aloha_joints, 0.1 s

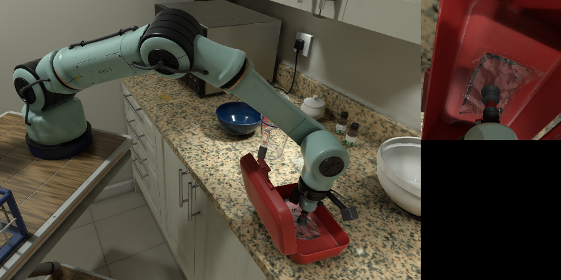R joints 101 62 26 72 -30 55 -140, 220 -754 15, -3 4 -100, -94 34 4, 40. Camera -352 -674 592, 80 22 -55, 29 -96 4
[1.770, 1.085, 0.446, 1.255, -0.519, 0.958, -2.436, 1.00]

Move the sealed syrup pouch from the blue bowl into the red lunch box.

[1.772, 1.073, 0.450, 1.253, -0.514, 0.972, -2.440, 1.00]
